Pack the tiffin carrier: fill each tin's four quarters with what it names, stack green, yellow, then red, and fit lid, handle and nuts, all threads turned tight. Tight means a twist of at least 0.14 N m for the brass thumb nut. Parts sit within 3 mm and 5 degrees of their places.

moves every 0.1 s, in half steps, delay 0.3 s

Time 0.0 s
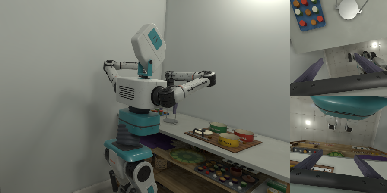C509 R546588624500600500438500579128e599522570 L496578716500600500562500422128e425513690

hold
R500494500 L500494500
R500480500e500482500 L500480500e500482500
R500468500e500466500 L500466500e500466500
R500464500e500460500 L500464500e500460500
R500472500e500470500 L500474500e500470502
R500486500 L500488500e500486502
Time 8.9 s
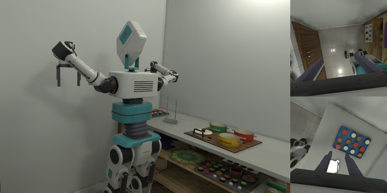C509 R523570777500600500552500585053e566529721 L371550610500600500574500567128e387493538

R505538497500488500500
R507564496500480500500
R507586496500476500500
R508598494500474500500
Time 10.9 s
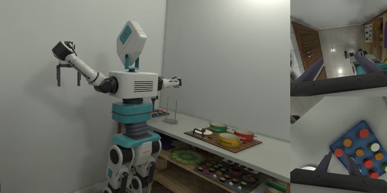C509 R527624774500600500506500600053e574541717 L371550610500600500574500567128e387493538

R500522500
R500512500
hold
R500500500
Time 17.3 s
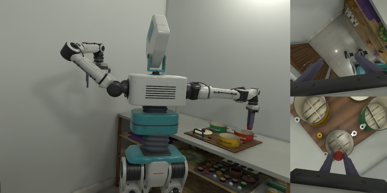C509 R705611631500600499515501599038e654545576 L421550609500600500598500519128e398493539

R502552499502500500500
R500554500
R500552500
R500540500
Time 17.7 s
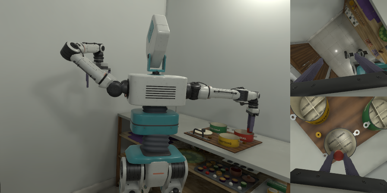C509 R706619631500600499515501599038e654545576 L421550609500600500598500519128e398493538

R500526500500500500506
hold
R500502500
hold
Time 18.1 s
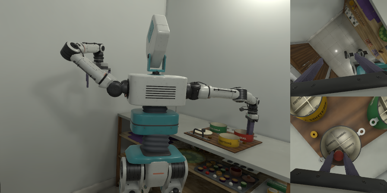C509 R706629631500600500515500599038e654545578 L421550609500600500598500519128e398493538

hold
hold
hold
hold
hold
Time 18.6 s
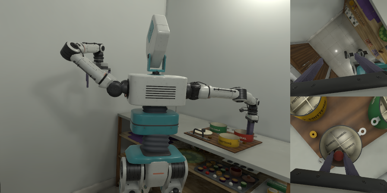C509 R706630631500600500515500599038e654545579 L421550609500600500598500519128e398493538

hold
R500484500
R500466500
R500448500
R497432503500502500503
R479430519500510500500
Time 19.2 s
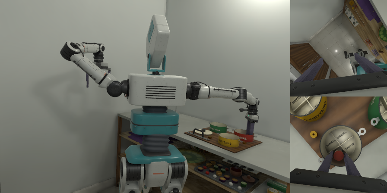C509 R706629631500600500515500599044e654545578 L421550609500600500598500519128e398493538

R459438539500520500505
R445454555498528500500
R439468563498532501503
R440476561500530502500
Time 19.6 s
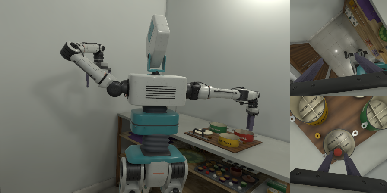C509 R704615632500600501518499598044e654544575 L421550609500600500598500519128e398493538

R445482555500528500500
R459488541502520500500
R473492526502512500500
R489496512500508500500
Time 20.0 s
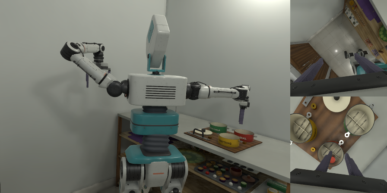C509 R691607645500600500539501592052e654542580 L421550609500600500598500519128e398493538

hold
R500500500
hold
B501500501
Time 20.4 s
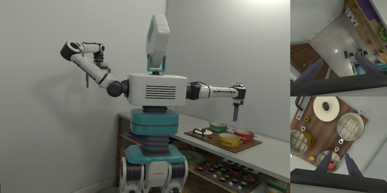C509 R685605652500600500550500587052e653542583 L421550609500600500598500519128e398493538

B505500506
B512500516
B521501529
R497500505 L498502501 B529501540
R497500505500498500500 B536501549
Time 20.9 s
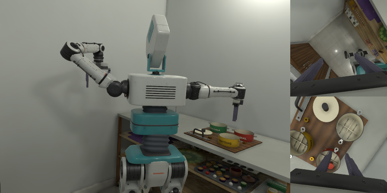C509 R684604653500600500549500587052e653542585 L421549609500600500598500520128e398493538

B542502558
R500500502 B547503565
B551503570
R496500501 B553504573
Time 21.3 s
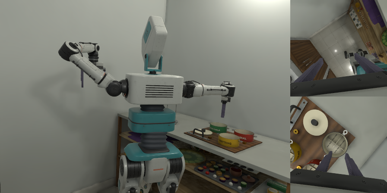C509 R667604684500600500538500592052e644542612 L411550608500600500595500531128e396494536

L498500500 B554504575
L499500498 B554504575
B552504573
B549503568
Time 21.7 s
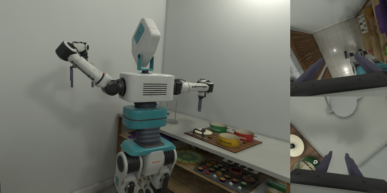C509 R627605734500600500518500598052e620542658 L393550605500600500586500551128e394494531

B545503562
B539502554
R502498499 B532501546
B525501536
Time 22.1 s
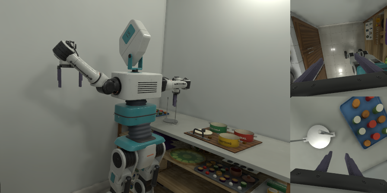C509 R574605775500600500495500600052e585542700 L375550597500600500572500569128e393494525

R504500499 L502498500 B518501524
R504500499 B509500512
R506500499 L502500500
hold
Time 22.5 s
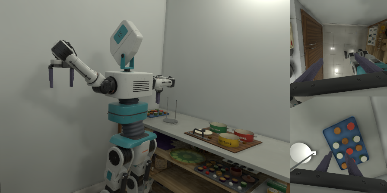C509 R536605795500600500480500598052e558542723 L365550590500600500562500579128e394494521

hold
L498500501
hold
hold
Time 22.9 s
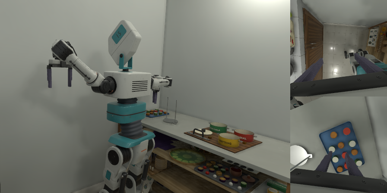C509 R532605797500600500478500598052e554542725 L364550589500600500560500580128e394493521

hold
R485506501500506500500
R468514503500512500500
R452522505500518500500
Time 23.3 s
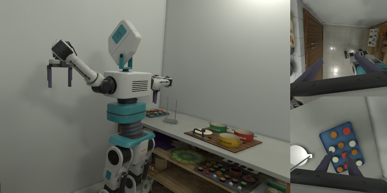C509 R531605797500600500478500598052e554542725 L364550589500600500560500580128e394493521

R437528505500526500500
R427534505500530500500
R423538504500530500500
R429542503500526500500
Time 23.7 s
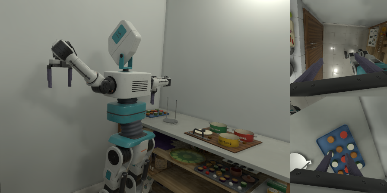C509 R523608798500600500489500599052e551541727 L364550589500600500560500580128e394493521

R441542504500522502500
R464536504500516502500
R483528502500508500500
R494514501
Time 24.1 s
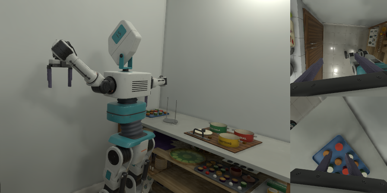C509 R507617799500600500511500599052e543541732 L364550589500600500560500580128e394493521

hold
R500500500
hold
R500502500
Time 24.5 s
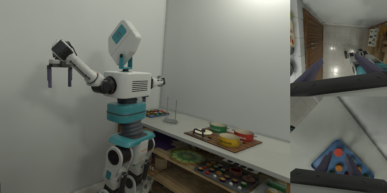C509 R503622799500600499517501599052e539542734 L364550589500600500560500580128e394493521

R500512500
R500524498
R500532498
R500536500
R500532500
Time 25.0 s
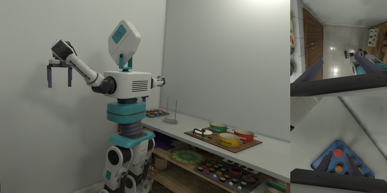C509 R503624799500600500516500599052e539542734 L364550589500600500560500580128e394493521

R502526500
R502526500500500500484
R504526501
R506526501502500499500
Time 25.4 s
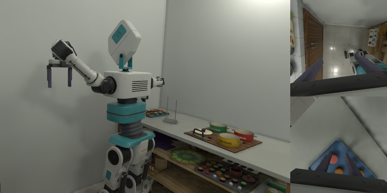C509 R503629799500600499517501599052e537543735 L364550589500600500560500580128e394493521

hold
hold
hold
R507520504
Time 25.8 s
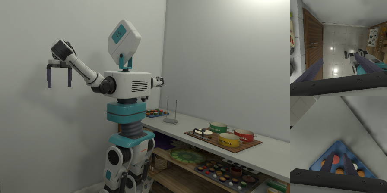C509 R502629798499600499517502599036e536544735 L364550588500600500560500580128e394493521

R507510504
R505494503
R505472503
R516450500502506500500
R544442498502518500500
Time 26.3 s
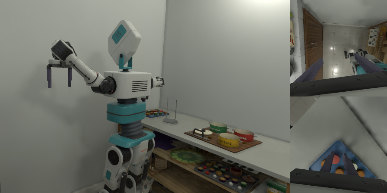C509 R503629799500600498517502599036e537544735 L364550589500600500560500580128e394493521

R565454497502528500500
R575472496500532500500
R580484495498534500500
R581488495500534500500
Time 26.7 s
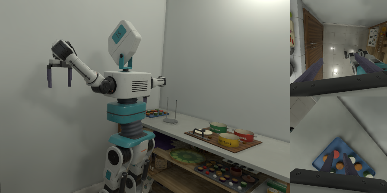C509 R508620799500600500523500597036e542542732 L364550589500600500560500580128e394493521

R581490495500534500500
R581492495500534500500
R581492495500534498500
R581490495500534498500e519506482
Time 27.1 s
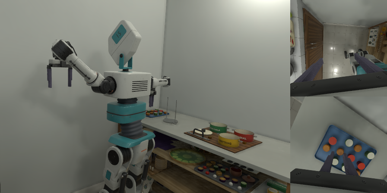C509 R525615798499600500547500588036e551542727 L364550589500600500560500580128e394493521

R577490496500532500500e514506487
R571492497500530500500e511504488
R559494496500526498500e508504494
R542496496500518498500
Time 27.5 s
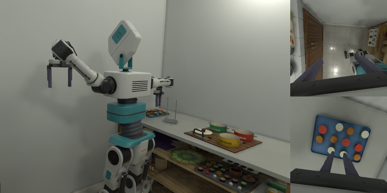C509 R543613797500600500569500573036e557542722 L364550589500600500560500580128e394494521

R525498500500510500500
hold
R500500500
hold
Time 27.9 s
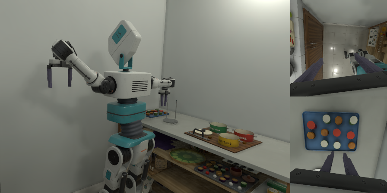C509 R556611796500600500581500558036e560543720 L364549589500600500560500580128e394493521

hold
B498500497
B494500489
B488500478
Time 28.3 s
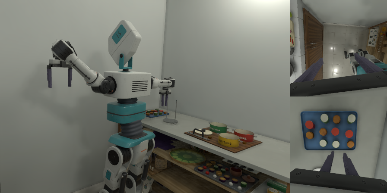C509 R558611796499600500582500557036e559543720 L364550589500600500560500580128e394493521

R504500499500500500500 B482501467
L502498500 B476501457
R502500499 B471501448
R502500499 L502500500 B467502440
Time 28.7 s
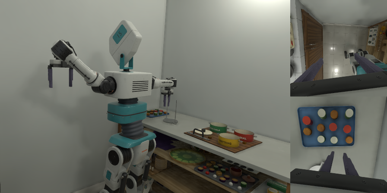C509 R566611792500600500584500554036e565543716 L365550592500600500563500578128e393493523

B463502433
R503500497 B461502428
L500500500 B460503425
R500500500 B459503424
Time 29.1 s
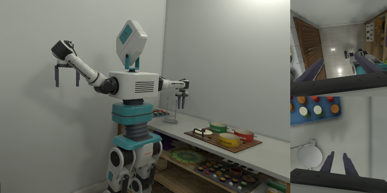C509 R604611768500600500592500540036e591543693 L373550602500600500574500567128e390493530

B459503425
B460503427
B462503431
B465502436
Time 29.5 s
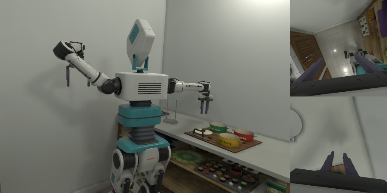C509 R651611723500600500598500518036e621543653 L388550615500600500588500548128e388493540

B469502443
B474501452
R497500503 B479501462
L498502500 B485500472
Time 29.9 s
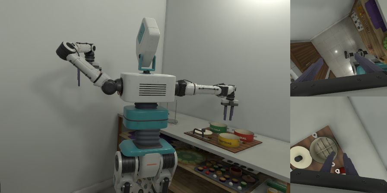C509 R684611671500600500600500496036e640543610 L405549622500600500596500528128e388493550

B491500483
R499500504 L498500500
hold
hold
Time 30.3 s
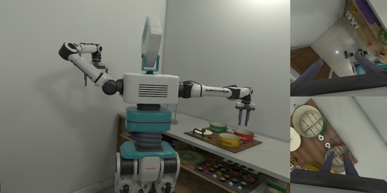C509 R697611640500600501599500484036e646543584 L414550625500600500599500516128e389493556

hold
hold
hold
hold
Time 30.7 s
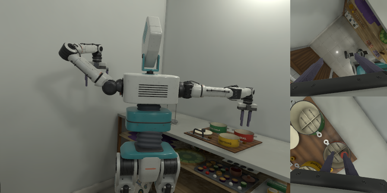C509 R698611638500600500599500483036e646543582 L415550626500600500599500515128e389493556

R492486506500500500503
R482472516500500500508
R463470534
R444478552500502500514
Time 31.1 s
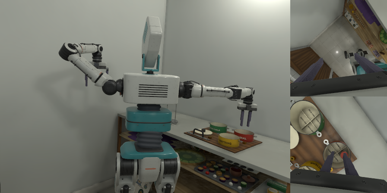C509 R698611637500600500599500483036e647543582 L415550625500600500599500515128e389493556

R436488560
R439494557500502502503
R453498542
R469498527
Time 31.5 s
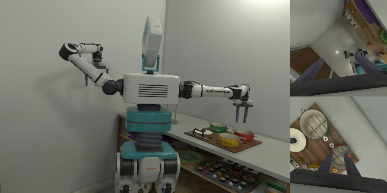C509 R690606645500600500598500482050e646542583 L415550625500600500599500515128e389493556

R486500513
R497500503
hold
hold
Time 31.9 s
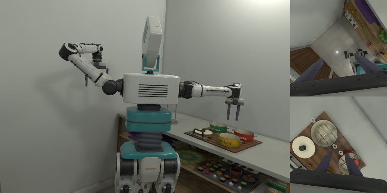C509 R680605654500600500598500481053e646542587 L415550625500600500599500515128e389493556

R500500500 B502500503
B506500511
B513500522
R497500503 B519501534
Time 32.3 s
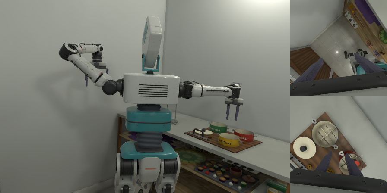C509 R679605655499600500598501482053e646542587 L415550625500600500599500515128e389493556

R497500505 L498502501 B525501544
B530501553
R500500502 B535502561
B538503568
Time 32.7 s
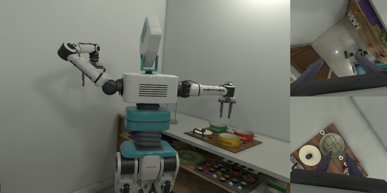C509 R669605675499600500599501490053e643542601 L408549624500600500597500523128e388493553

R498500501 B541503573
L499500498 B542503575
R498500500 B543503575
B542503575
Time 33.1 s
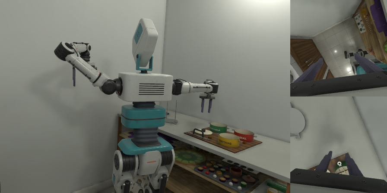C509 R639605719499600500600501509053e629542639 L393550617500600500591500542128e387494545

B540503572
R500498500 B538502568
B534502561
R502500500 L500500500 B530502553
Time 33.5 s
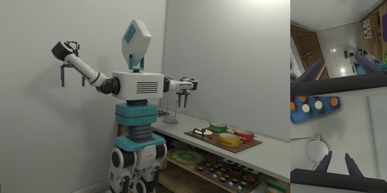C509 R592605763499600499595501532053e601542683 L377550607500600500579500562128e388494534

L500500500 B525501544
R503498497 B519500534
R504500499 B513500523
R504500499 B506500512
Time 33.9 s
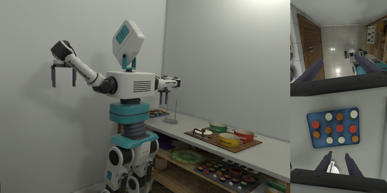C509 R550605788500600499587500549053e571542713 L367550596500600500566500575128e391494526

R504500499 L502500500
hold
hold
hold
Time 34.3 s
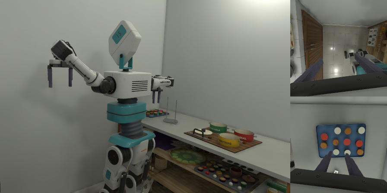C509 R535605795500600499584500554053e558542723 L364550592500600500561500579128e393494523

hold
hold
R498502500
R485506501
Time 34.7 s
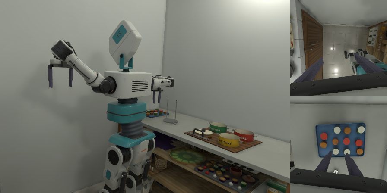C509 R536605795500600500584501554053e558542723 L364550592500600500561500579128e393493523

R469512501
R451522500
R436530499
R426534498
R422538499
